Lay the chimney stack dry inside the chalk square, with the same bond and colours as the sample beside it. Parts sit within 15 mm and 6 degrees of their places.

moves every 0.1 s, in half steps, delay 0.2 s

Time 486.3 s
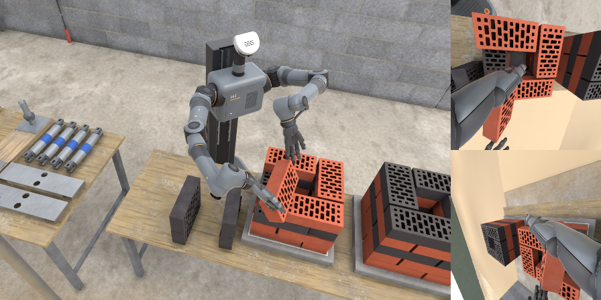C546 R568732428590495543524589460028t558603574i533643596m506653601r477657577e479736497 L596737475551528419505405470028t558397574i533357596m506347601r478355596e619709573

R516478533r505459541
Rr505461541
Rr505459541 L490480484
Rr505461541
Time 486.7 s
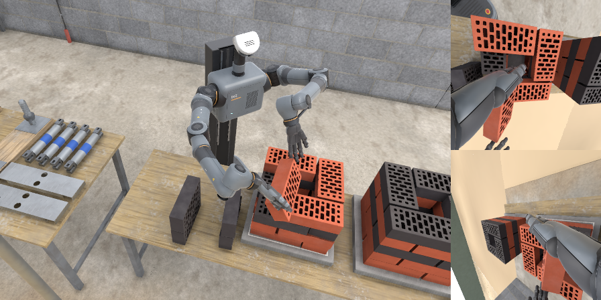C546 R568733428590495543525588460028t558603574i533643596m506653601r477657577e479736496 L595737475551529419505405470028t558397574i533357596m506347601r478355595e619709574

Rr505459541
Rr505461541
Rr505459541
Rr505461541
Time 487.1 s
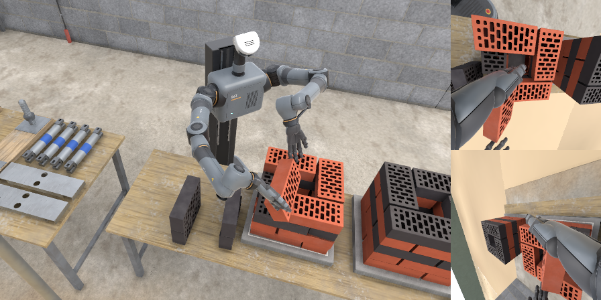C546 R568733428590495543524588460028t558603574i533643596m506653601r477657577e479736496 L595737475551529419505405470028t558397574i533357596m506347601r478355595e619709573

Rr505459541
R520476536r505461541 L487480487
R509478541r505459541 L470484492
R494484544526500488500r505461541 L448492497
R481494545r505459541 L432504499
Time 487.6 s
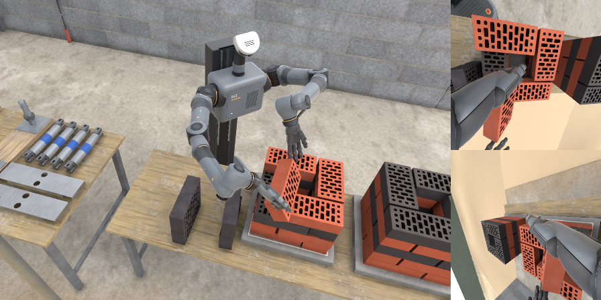C546 R567733428590495543524588460028t558603574i533643596m506653601r477657577e478736496 L594738475551529419505405470028t558397574i533357596m506347601r478355596e618709573

R479506544r505461540 L430516497
R489526541524500490500r505459541 L445532494474488514500r504531524
R502538538r505461540 L467542489r504532525
R516540535r505461539 L488542484474486512500r504532525
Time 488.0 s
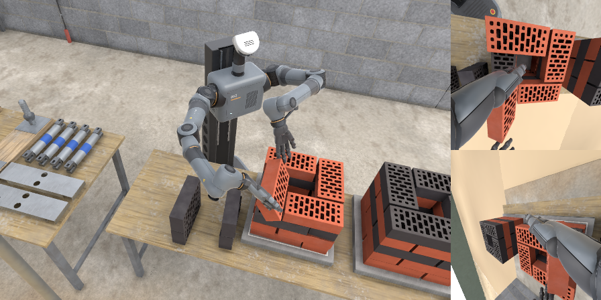C546 R559739430590494543525588460028t558603574i533643596m506653601r477656579e467740498 L581745479550529418506405469028t558397574i533357596m506347601r478353593e615710570

R520532534r505461539 L498532484r504532525
R518520533r505461539 L500516484r504532525
R515508531r505461539 L497502486r504532526
R512500528 L495494487476486510500r504531526
